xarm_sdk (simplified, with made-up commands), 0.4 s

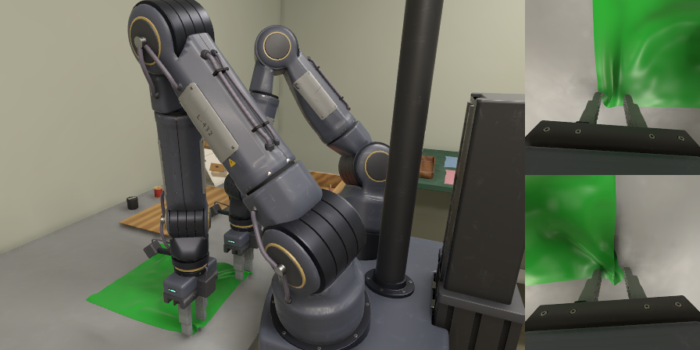R 314 -56 16, 0 0 -100, 1 -100 0, 37. L 314 151 17, 0 0 -100, 0 -100 0, 37. Base. Camera -66 627 510, 42 -86 -30, -90 -44 1
right.set_servo_cartesian([314.2, -55.7, 15.7, 179.9, 0.0, 0.3])
right.set_gripper_position(287)
left.set_servo_cartesian([314.1, 151.3, 16.9, -179.8, -0.2, 0.0])
left.set_gripper_position(284)
base.move(0.0, 0.0, 0.0)

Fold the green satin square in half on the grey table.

right.set_servo_cartesian([315.0, -59.6, 15.8, 179.9, -0.1, 0.2])
left.set_servo_cartesian([313.5, 155.2, 16.8, -179.7, -0.2, 0.0])
base.move(0.0, 0.2, 0.0)
